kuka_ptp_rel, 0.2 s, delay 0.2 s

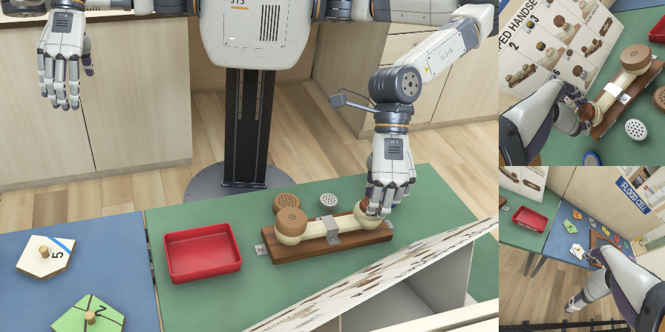R joints 92 74 -61 119 -100 90 -138, 486 -332 224, 0 0 -100, 100 0 0, 96, tips 15 -12 123, 21 106 124, 4 106 125, -13 107 122, -28 104 102. L joints 113 49 -117 102 70 -56 61, 619 235 83, 0 0 -100, -100 1 0, 34, tips 15 -20 125, 24 -69 126, 6 -69 126, -10 -40 66, -21 -39 60. Torso joints 557. Camera 1240 -24 701, -75 2 -66, -1 100 5

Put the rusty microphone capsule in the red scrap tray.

R: PTP_REL {A1 -0.02, A2 0.08, A3 0.01, A4 0.01, A5 0.03, A6 -0.05, A7 -0.04}
L: PTP_REL {A1 0.82, A2 -0.13, A3 0.77, A4 -0.25, A5 1.72, A6 -0.56, A7 -1.97}
L: GRIP(16.4)
L: SET_thumb({thumb_x 0.4, thumb_y -0.3, thumb_z -0.2})
L: SET_index({index_x -0.3, index_y 1.2, index_z -0.7})
L: SET_ring({ring_x 0.0, ring_y 0.0, ring_z -1.5})
L: SET_little({little_x 0.5, little_y -0.9, little_z -1.6})
